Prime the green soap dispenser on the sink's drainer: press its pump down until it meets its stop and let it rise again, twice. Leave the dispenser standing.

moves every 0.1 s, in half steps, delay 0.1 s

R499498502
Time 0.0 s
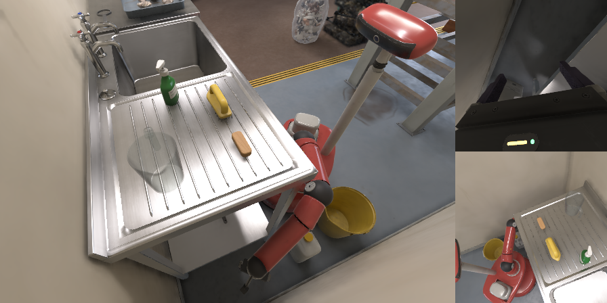C555 R522776277500600500407500538110e578679332

E510498
E534492
E563485
E581481
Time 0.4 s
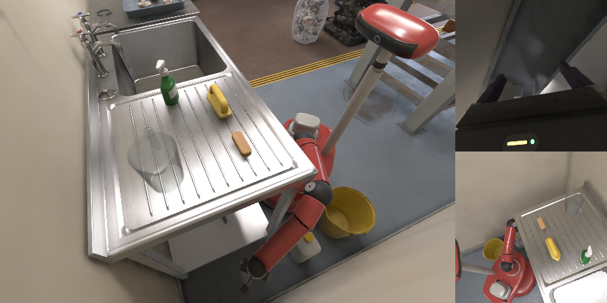C555 R522776277500600500407500538110e578679332

E576482
E552488
hold
hold
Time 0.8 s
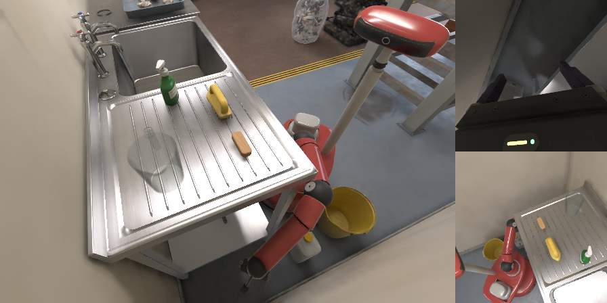C555 R522776277500600500407500538110e578679332

hold
hold
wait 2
R500496500
R500486500e498492499
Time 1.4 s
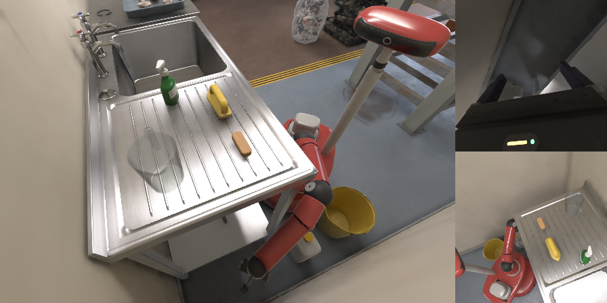C555 R522776277500600500407500538110e578679332

R500472500e498478499
R500462500e498466499
R500466503e498470499
R500478503e498482499
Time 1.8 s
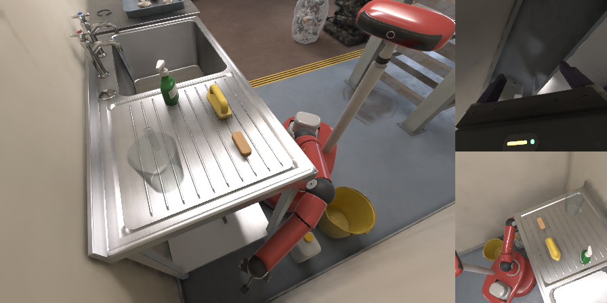C555 R522770276500600500407500538110e578674332

Re498498499
R500498500
hold
hold
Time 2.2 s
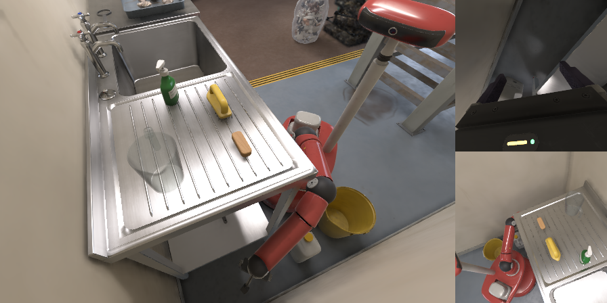C555 R522769277500600500407500538110e578671332

R525480514500500516460
R553458528499500531460
R571432538495500539460
R562420544494500540460
R552406541494500537460e632444552
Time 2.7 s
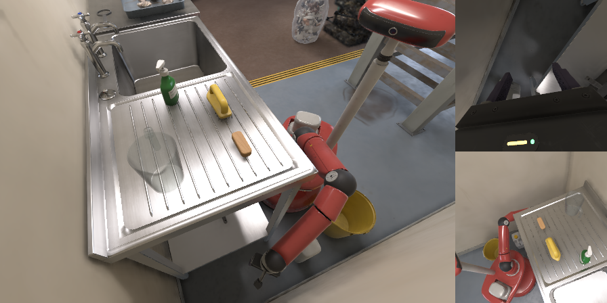C555 R531762281483599499409485538076e596661335

R545396534494502534460e621456559
R534388528491502532460e605464560
R526384522491502529468e590470561
R517380515490502526500e575476557
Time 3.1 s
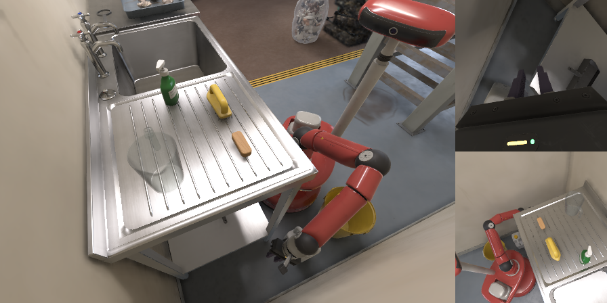C555 R541741288459591493415465540018e620650348

R512380508490502523500e561482551
R506380505489504522500
R502378504490504520500
R499378502490504518500
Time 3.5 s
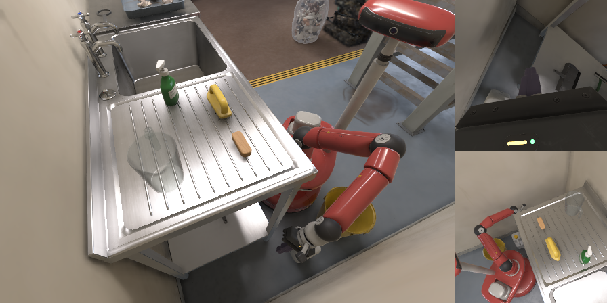C555 R544717290444582487423454544000e633645360

R494376500488504516500
R490378499490504515500e516494522
R489378498491506513500
R487380497489506512500
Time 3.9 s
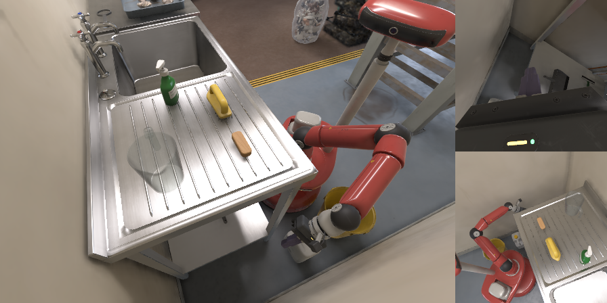C555 R543692290435574483430450550000e637642367

R484378497488508511500
R480380498489510509500
R477380499489510509500
R473382503491510508500e472492486
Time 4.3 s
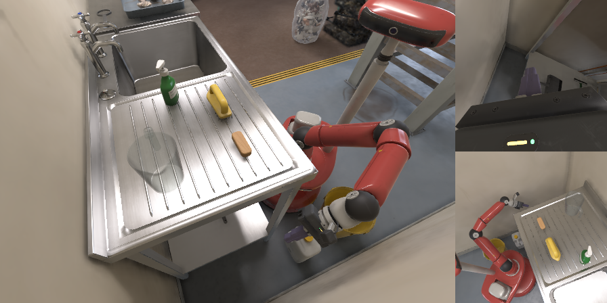C555 R540667289428567481437449558000e635639368

R471382509489512506500
R466386515489514506500
R460388524488514505500
R454394534488514505500
